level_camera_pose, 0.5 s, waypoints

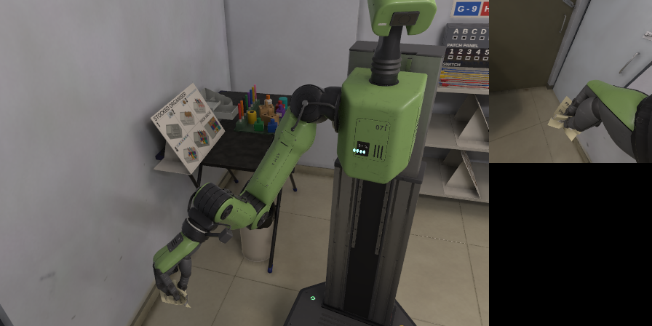R -193 682 564, -3 98 -18, -92 -9 -38, 0, tips 14 39 125, 23 48 125, 6 49 126, -10 43 56. Base. Camera 1628, -3 53 85, 100 6 0
R452671391497598482408491462000t500500500i500500500m500500500r500500500 B500500500

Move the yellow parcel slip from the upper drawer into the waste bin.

R452671391498598482408491462000t503526489i497490495m499489493r500499501 B499500337
